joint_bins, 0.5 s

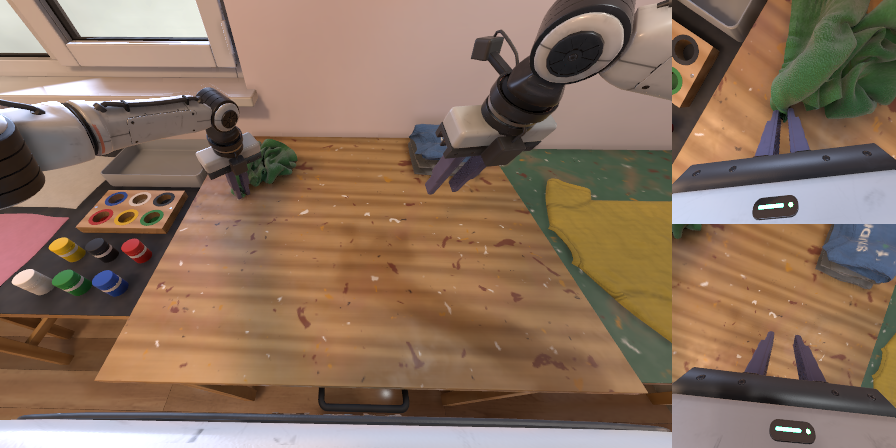R joints 104 50 -92 112 87 -84 -127, 495 -196 998, 31 6 -95, 17 -99 -1, 37. L joints 91 26 -110 58 88 -70 -104, 644 272 836, 18 16 -97, 67 -75 0, 14. Torso joints 339. Base. Camera 146 1 1303, 63 1 -77, 1 -100 0

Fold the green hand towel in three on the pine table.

128 128 128 128 128 128 128 73 129 129 128 130 128 127 129 14 128 128 128 128
